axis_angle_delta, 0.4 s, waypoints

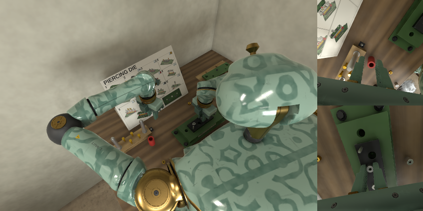R 379 -68 50, 0 0 -100, -97 -26 0, 14. L 425 166 155, 0 0 -100, -84 -54 0, 26. Base. Camera -12 215 779, 60 -12 -79, -33 -94 -12

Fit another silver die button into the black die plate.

right position: 0.0 0.0 1.2; rotation: 0.61 -0.79 -0.03 0.1; gripper: 2.5
left position: 0.0 0.0 0.0
